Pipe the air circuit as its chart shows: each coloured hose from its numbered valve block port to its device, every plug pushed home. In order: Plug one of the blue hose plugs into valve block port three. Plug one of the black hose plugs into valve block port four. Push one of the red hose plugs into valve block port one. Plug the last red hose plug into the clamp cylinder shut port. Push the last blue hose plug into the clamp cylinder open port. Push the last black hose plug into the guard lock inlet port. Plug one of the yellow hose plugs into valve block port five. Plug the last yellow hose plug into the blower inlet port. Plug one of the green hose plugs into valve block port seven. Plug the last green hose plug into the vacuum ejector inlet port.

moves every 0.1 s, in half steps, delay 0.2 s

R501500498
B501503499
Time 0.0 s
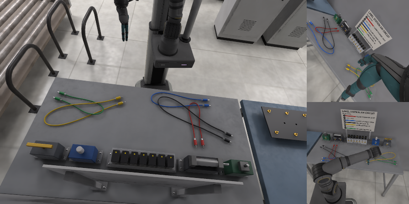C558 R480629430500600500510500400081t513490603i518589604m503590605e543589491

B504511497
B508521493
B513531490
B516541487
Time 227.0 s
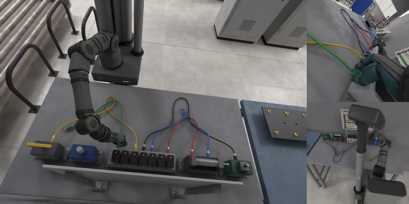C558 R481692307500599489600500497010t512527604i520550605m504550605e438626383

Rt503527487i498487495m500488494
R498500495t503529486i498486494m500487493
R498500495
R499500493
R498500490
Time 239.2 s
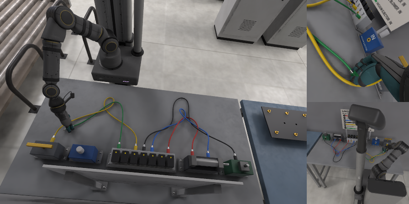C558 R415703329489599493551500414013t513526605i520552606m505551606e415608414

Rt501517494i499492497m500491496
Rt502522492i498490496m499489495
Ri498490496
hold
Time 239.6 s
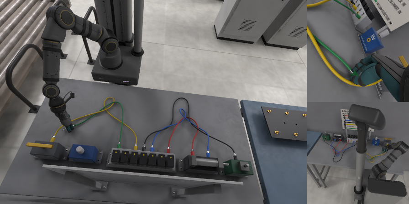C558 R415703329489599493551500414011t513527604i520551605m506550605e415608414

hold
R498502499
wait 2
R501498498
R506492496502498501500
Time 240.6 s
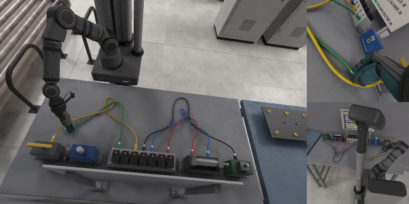C558 R417701329489599493553500415010t513527604i519550605m505550605e417607413

R541476491500460500500
R543478492500454500500
R543480492500452500500
R544480493500452500500
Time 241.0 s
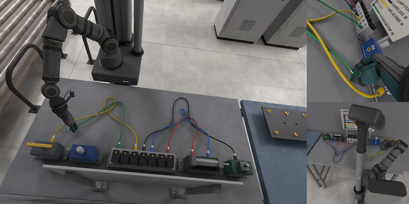C558 R423697327490599491568500427010t513527604i519550605m505550605e417607413

R546478494500452500500
R550476495500452500500
R550474495500452500500
R552472496501452498500
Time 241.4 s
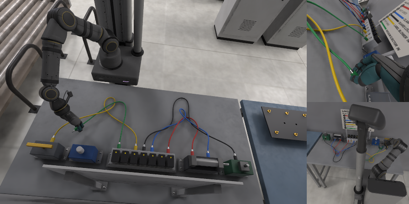C558 R430694326492599489585500447010t513527604i519550605m504550605e417608410

R553472494501452498500
R553472494500454500500
R549480488500456500500
R542488483500458500500
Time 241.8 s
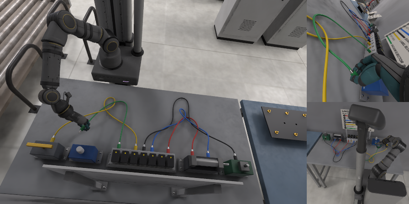C558 R438690325496599487596500471010t513527604i519550605m504550605e418610407

R529496482500468500500
R518502484500480500500
R509502489500488500500
R504502491
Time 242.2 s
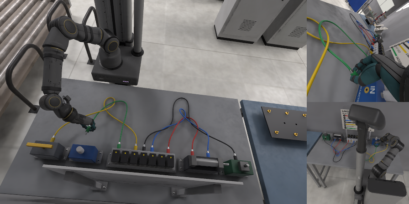C558 R444688323498599487599500489010t513527604i519550605m504550605e419614402

hold
R502502496500498500500
hold
hold
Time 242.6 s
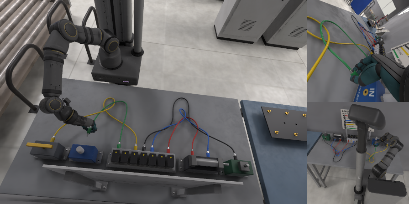C558 R444689321499599487600500492010t513527604i519550605m504550605e419615400

hold
R499502493
R499504487
R498510475
R498516464
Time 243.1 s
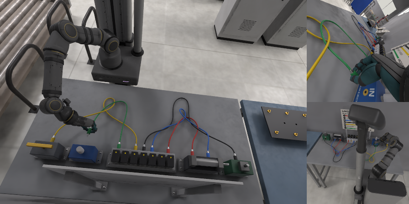C558 R444689321499599487600500492010t513527604i519550605m504550605e419616399

R498518460500498500500
R498516460
R498512464
R497506471
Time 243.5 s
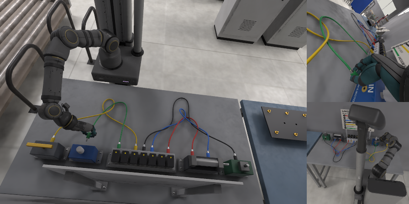C558 R444692315499599487600500493010t513527604i519550605m504550605e420621394

R498502475
R498500480
R499500482
hold
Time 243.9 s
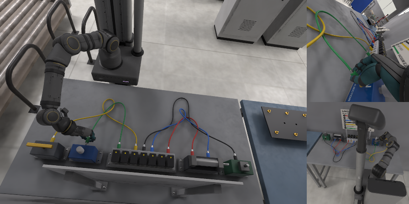C558 R444692311499599487600500493010t513527604i519550605m504550605e422625391

R498498490
hold
hold
Rt498519493i499488496
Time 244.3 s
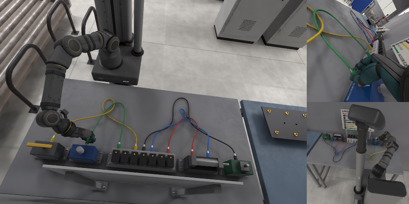C558 R444693310499599487600500494010t515528604i519551605m505550605e422627390

hold
hold
R497498497
R499498502
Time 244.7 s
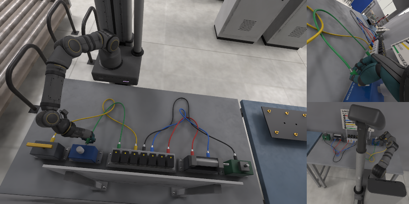C558 R444693310499599487600500494010t515528604i521551605m505550605e422627390

R500498511
R499496522
R501492533
R502488542
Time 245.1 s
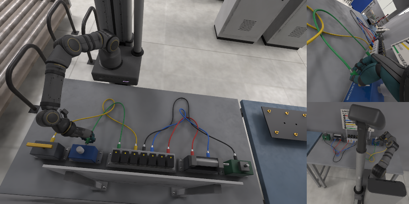C558 R444692311499599487600500493010t514527605i521550605m504550605e422625391

R502482546
R502480546501500498500
R501484538
R502490527
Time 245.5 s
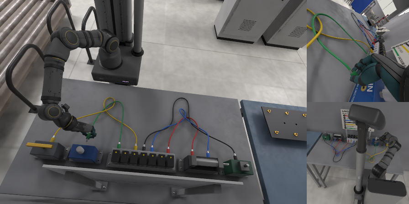C558 R444690317499599486600500493010t513527605i521550605m504550605e420619397

hold
R501496509
R499496506
hold
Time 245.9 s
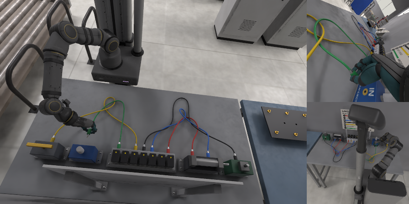C558 R445689321499599487600500493010t513527605i521550605m504550605e419616399

hold
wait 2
R500502496
R500504489502502501500
R499512476t501521492m500491496
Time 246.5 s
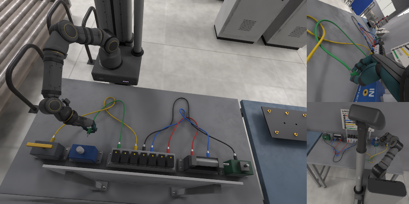C558 R444689321499599487600500493010t513527605i521550605m504550605e419616400

R498516464502504501500
R498518458
R497516457
R498512464500502500500
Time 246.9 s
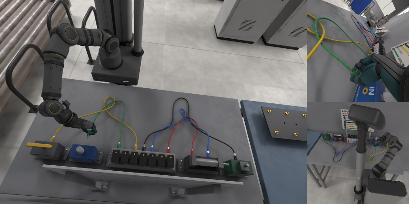C558 R444690317499599488600500492010t513527605i521550605m505550605e420620396

R497506471
R498502475
R498500480
R499498482
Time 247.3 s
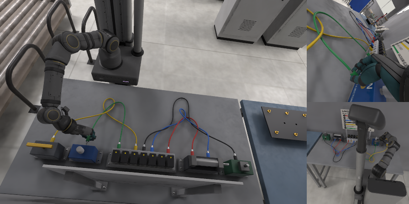C558 R444692312499599488600500491010t513527605i521550605m505550605e421625391

hold
R499498493t502521492
hold
R499498497
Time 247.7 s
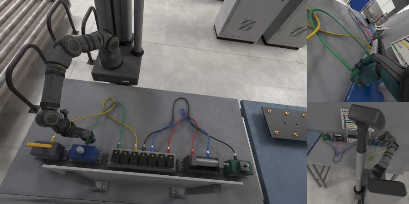C558 R444692309499599488600500491010t513527605i521550605m505550605e422626390

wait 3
Rt504527488i497486494m500487494
R499498497t504528487i496485494m499486493
R500498496t504529486m499486493
hold
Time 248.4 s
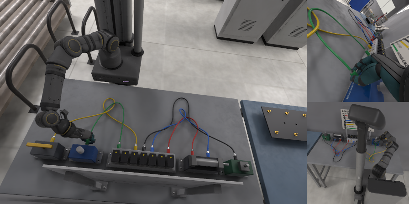C558 R444692309499599488600500491010t514527604i521550605m506550605e423627390

R496500494
R497500492t503527487i499484493
R494500489
R494500484
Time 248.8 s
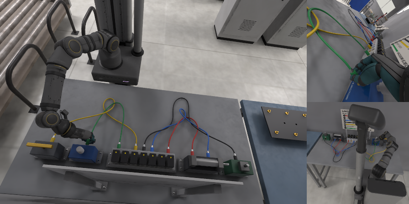C558 R444692309499599488600500491010t514529604i518551606m506550606e423627389

R490502483
R489502484
R488502486
R488502488
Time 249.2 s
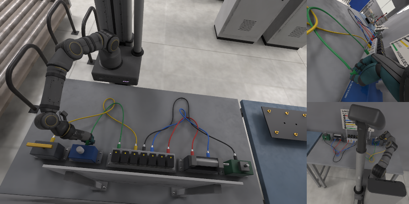C558 R444693307499599488600500491010t515528604i520551605m506551606e424630387

R490500487
R494500489t501526488m498484492
R497500488
R498500490
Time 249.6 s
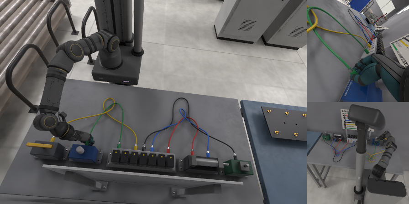C558 R443693306499599488600500492010t515529604i521551605m507552606e424631387

R496500489
R496502489
hold
hold
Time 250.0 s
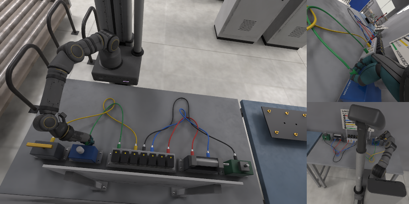C558 R443692305499599488600500491010t516529604i521551605m509551606e425632386

hold
R495500496
R497500501
R498500506
R501500509
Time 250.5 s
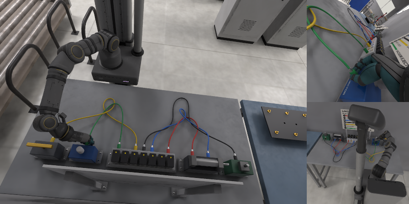C558 R443693305499599488600500491010t516529604i521551605m509551606e424631386

hold
Ri497485494m495483492
hold
R498498504500500500500
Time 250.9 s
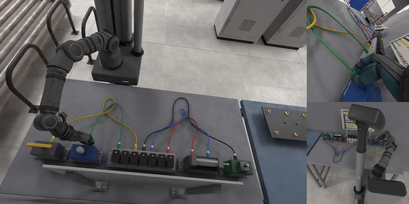C558 R443693306499599488600500491010t514528604i520550605m509551605e424630387

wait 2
Rt503521492i498489496m500487494
Rt501507498i499496499m500495498
Rt500499500i500501500m500501500
R499500502t500499500i500501500
Rt500499500i500502500m499502500
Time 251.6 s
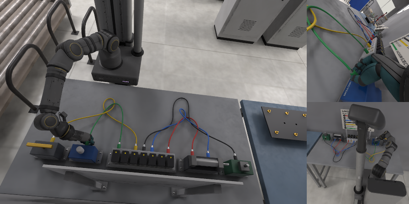C558 R443692306499599488600500491011t513527604i520551605m505551606e424629388

Rt500498500i500502500m499502500
Rt500495499i500505499m500505499
Rt500492500i500508500m500507499
Rt500494500i500506500m501506499
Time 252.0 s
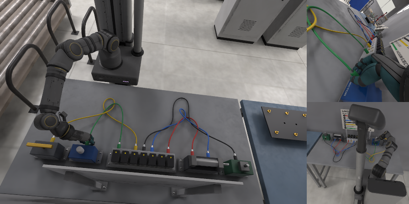C558 R443693306499599488600500491018t513524604i520554605m504555606e424629388

Ri500503500m501503500
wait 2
R500498500
R500496500
R500490500
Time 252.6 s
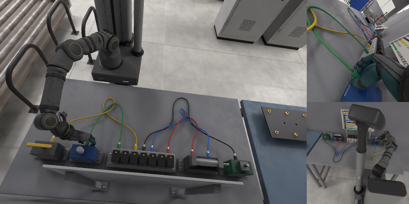C558 R443693306499599488600500491029t513519604i520560605m505561605e424629388

R500478504
R501464513
R503448534
R503438558
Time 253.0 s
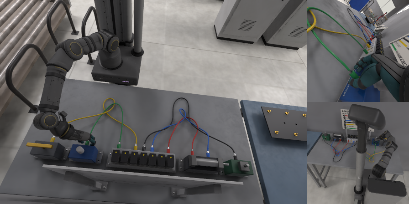C558 R443690307499599488600500491029t513518604i520560605m505561605e424628388

R504432582
R506432603
R508432614
R508436619
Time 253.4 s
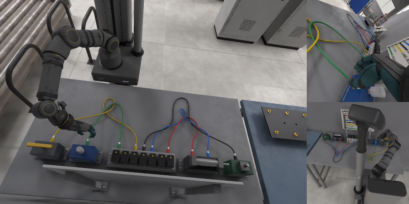C558 R444680317499599487600500491029t513518604i520560605m505561605e421615399

R508438619
R507444610
R507454590
R505468565
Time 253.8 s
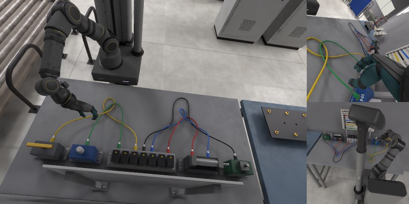C558 R445670336498599487600500490029t513518604i520560605m506561605e425600416

R503482538
hold
hold
hold
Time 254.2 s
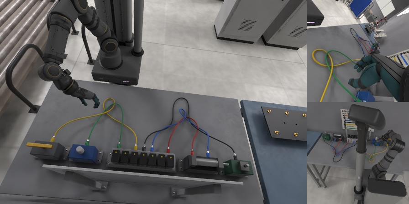C558 R446666344499599487600500491029t513518604i520560605m506561605e430595423

R500498500
hold
hold
hold
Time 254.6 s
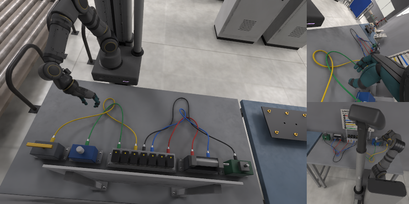C558 R446666344499599488600500491029t513518604i520560605m506561605e430595423

hold
hold
hold
hold
